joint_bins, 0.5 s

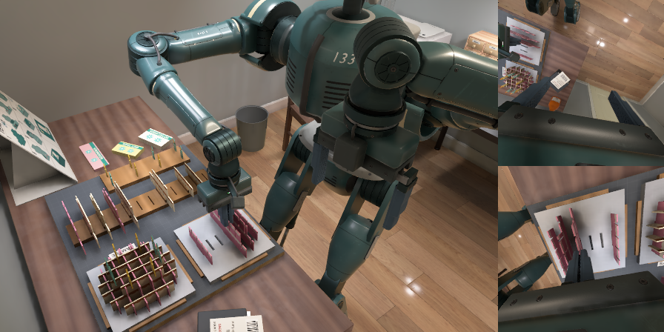R joints 92 17 -108 105 -92 73 7, 379 -17 86, -1 0 -100, 99 -16 -1, 2. L joints 132 58 -104 103 -63 106 -133, 395 284 382, 0 0 -100, 0 100 0, 110. Torso joints 393. Base. Camera 778 477 771, -53 -56 -64, -73 69 0

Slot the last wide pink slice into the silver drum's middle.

129 128 128 128 129 128 128 45 128 128 128 128 128 128 128 255 128 128 128 128
